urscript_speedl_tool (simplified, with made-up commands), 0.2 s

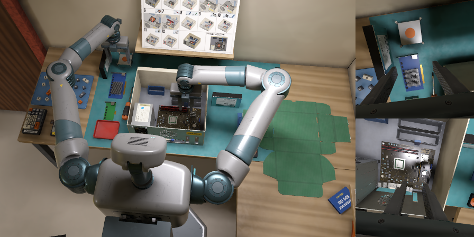R 22 1348 741, 1 100 -1, 100 -1 -9, 37. L -317 1411 1057, 0 100 0, 100 0 -10, 85. Base. Camera 2401, -1 89 45, 100 1 0

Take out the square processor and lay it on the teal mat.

right: speedl(in_tool([0.057, -0.175, 0.003, 0.00, 0.00, 0.00]), a=5)
right: rq_move(181)
left: speedl(in_tool([0.000, -0.002, 0.001, 0.00, 0.00, 0.00]), a=5)
left: rq_move(85)
set_base([0.000, 0.000, 0.00])
